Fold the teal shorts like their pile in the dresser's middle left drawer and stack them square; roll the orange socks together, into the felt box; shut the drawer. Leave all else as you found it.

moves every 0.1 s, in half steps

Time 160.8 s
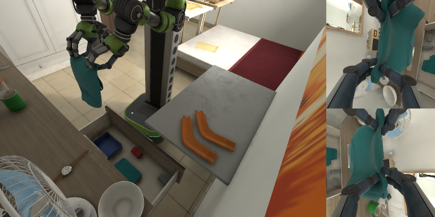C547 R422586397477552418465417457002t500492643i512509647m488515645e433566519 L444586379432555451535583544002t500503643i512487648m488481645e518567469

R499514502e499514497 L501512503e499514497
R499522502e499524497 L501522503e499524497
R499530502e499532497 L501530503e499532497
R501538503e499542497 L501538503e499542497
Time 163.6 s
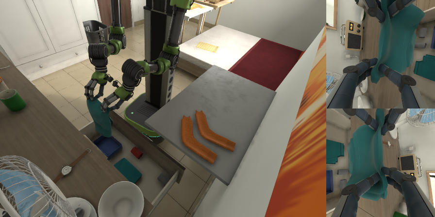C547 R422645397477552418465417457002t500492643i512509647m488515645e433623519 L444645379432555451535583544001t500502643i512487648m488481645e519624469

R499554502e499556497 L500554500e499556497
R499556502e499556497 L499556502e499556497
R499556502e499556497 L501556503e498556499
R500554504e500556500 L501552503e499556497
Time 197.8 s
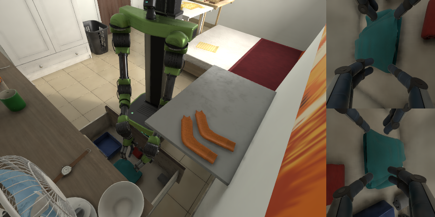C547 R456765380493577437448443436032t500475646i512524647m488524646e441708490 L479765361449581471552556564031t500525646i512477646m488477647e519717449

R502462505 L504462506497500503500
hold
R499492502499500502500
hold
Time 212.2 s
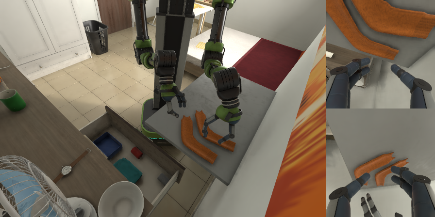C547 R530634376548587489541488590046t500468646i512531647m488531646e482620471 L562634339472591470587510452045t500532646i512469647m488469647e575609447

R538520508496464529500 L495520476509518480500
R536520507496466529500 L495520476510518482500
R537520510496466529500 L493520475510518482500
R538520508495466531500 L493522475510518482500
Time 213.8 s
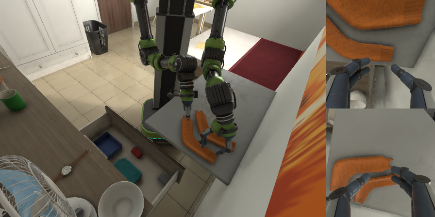C547 R541642378521598498506500600046t500468646i512531647m488531646e490618467 L561642332486598484577500436045t500532646i512469647m488469647e571600436

R498512499 L500512504
R498526495 L501526507
R500536491 L500538509
R498540488 L500540509501500498500
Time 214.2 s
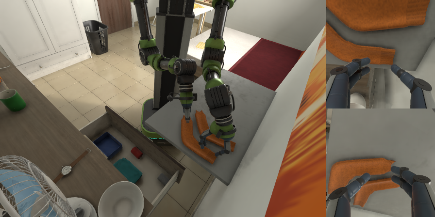C547 R541646377521598499506500600046t500468646i512531647m488531646e490618467 L561646332486598484577500436045t500532646i512469647m488469647e571600437

R498542488 L500540509
R498540490 L500538509
R499528493 L500528509
R499514497
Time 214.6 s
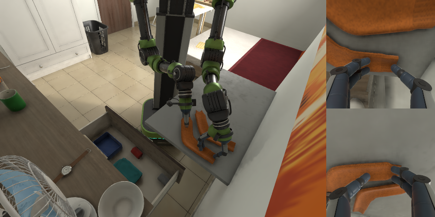C547 R541651375521598499506500600046t500468646i512531647m488531646e489618467 L561652333487598484577500436045t500532646i512469647m488469647e571602438

hold
L499500502
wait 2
R501500503
R501504503 L499502502
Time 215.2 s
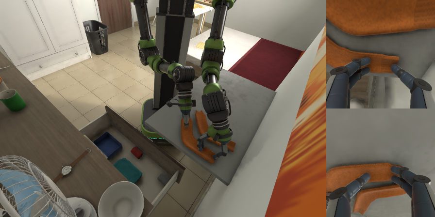C547 R541652375521598498506500600046t500468646i512531647m488531646e489618467 L561652333487598484577500436045t500532646i512469647m488469647e571602439

R502508501 L499504502
R502510501 L499506502
R502510501 L498506499
R501510503 L498506499
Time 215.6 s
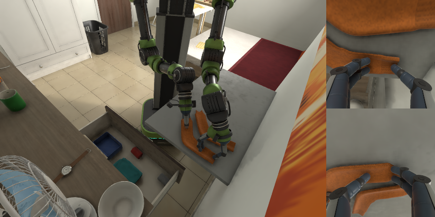C547 R541653375521598498506500600046t500468646i512531647m488531646e489618467 L561653333487598484577500436045t500532646i512469647m488469647e571602438

R503514503 L498506499
L500508500
R502512501
R502512501500502500500i500501501 L500506500
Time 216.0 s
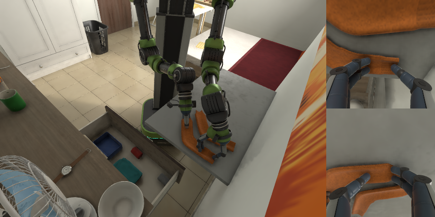C547 R541653375521598499506500600045t500468646i512530646m488531646e490618467 L561653333487598484577500436045t500532646i512469646m488469647e571601438

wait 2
Ri500501502 Li500499501
hold
Ri500502502
R500510500t500505500i500497502m500495500 Lt500494500i500504501m500506500
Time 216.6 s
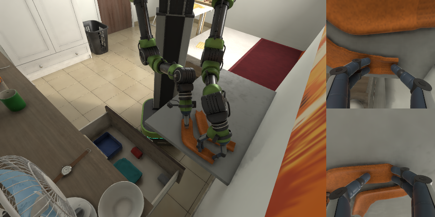C547 R542654375521598499507499600046t500468646i512530645m488531646e490617466 L561653333487598484577500436045t500531646i512469646m488469647e571601438

R501508498i500497501 L498506504
R499508497t500505500 L496506505t500494500m500506500
R498508495t500505500i500501501m500495500 L495506507t500494499i500505500m500506499
R499508493t500505500m500495500 L495506507t500494499i500505500m500506499
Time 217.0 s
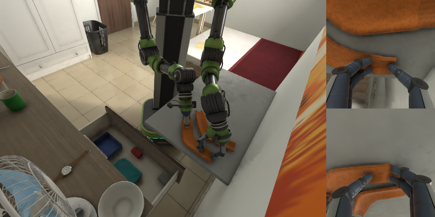C547 R542653374521598499507499600038t500473646i512530646m488526646e490617466 L560653333487598484577500436034t500525646i512472646m488475647e571601438

R499508493t500505500 L494506508t500495500m500506500
R499508493t500505500i500501501m500495500 L494506508t500496500i500504500m500505500
R499508493t500505500m500496500 L494506508t500496500i500504500m500504500
R499508493t500505500i500500501m500496500 L495506507t500495500i500503501m500505500
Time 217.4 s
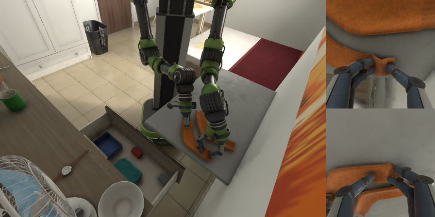C547 R541653373521598499507499600031t500479646i512535646m488520646e490617465 L559654334487598484577500436023t500519645i512477646m488482647e570602439

R499508493t500505500i500500501m500496500 L495506507i500503501m500505500
R499508493t500505500m500496500 L494506508t500496500i500503501m500505500
R499508493t500505500i500500501m500496500 L494506508t500495500i500503501m500505500
R499508493t500505500m500496500 L494506508i500503501m500505500
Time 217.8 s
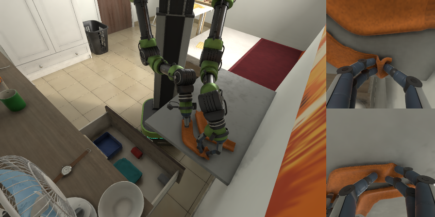C547 R541653372521598499507499600025t500485646i512539646m488516646e491616464 L558654335487598484577500436012t500514645i512482646m488487647e570602439

R499508493t500505500i500499500m500496500 L494506508t500495500i500503501m500505500
R499508493t500506500i500499500m500495500 L495508507t500495500i500503501m500505500
R498508495t500506500i500499500m500495500 Lt500495500i500503501m500505500
Rt500506500i500500501m500495500 L498506504t500495500i500503501m500505500
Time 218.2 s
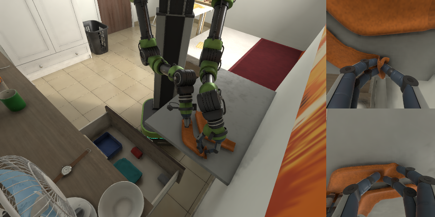C547 R541653371521598500507499600018t500492646i512543646m488511647e491616463 L557654336487598484577500436002t500509646i512486646m488492647e569603440

Rt500506500m500495500 Lt500495500i500503501m500506500
Rt500506500i500499501m500495500 Lt500494500i500503501m500507499
R499510502i500499501m500495500 Lt500498499i500504500
R499510502m500495500 Li500504500m500504498
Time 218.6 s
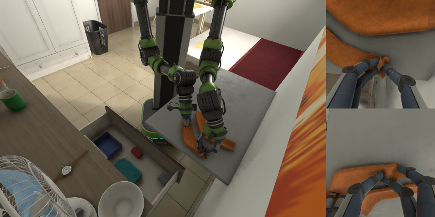C547 R541653370521598499507499600011t500497646i512544646m488507647e491616463 L557653336487598484577500436000t500508647i512489646m488493649e569603440

R499508502i500499500m500494499 Li500505500
Rt500503498i500498500m500497498
Rt500507496i500495500m500495497 Li500499500m500504498
Rt500508496i500493501m500494497 Lt500494497i500501499m500507497
Lt500491496i500503498m500509496
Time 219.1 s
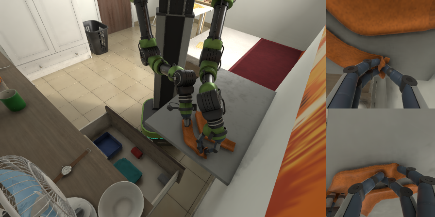C547 R541654370521598499507499600008t500499645i512544646m488506647e491616463 L557653336487598484577500436000t500508646i512491646m488494648e569603440

Ri500494501 Li500504499
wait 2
R499504502497500501500 L501504503503500503500t500490496i500505499m500510496
R499500502498498504500t500496500i500493501m500501499 L501502503507502509500t500483491i500510496m500515493
R501496503498498506500t500484501i500490501m500512500 L502500501510504513500t500477487i500515494m500520490
R500492504497498507500t500473501i500489501m500518500 L502496501510504513500
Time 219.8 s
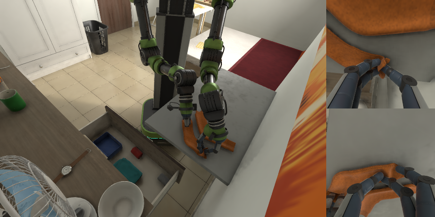C547 R541653371519598500506499600011t500495645i512539647m488508647e491616463 L557654336483598487576504436000t500507645i512492645m488494647e570602439

R500488504497500507500t500478500i500491500m500522500 L501494503510504513500
R499486506497500507500t500481500i500493500m500517500 L501492503510504513500m500520490
R501488507500500511500i500497499 L501494503513504515500
R501492507500500515500t500494500i500499500 L502496501514504517500
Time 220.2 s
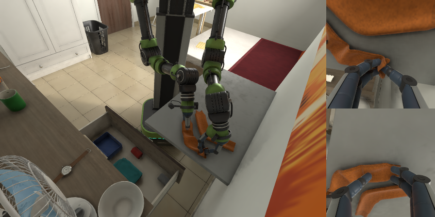C547 R541652371515599498506501600043t500470646i512530647m488530647e492616463 L557653336476597493574514435000t500507645i512493645m488494647e572600437

R501496507500500520500i500501500 L502496501516504518500
R501500507502500520500 L502496501514504517500
R501504507 L502496501510504513500i500514493
R500506504500500509500
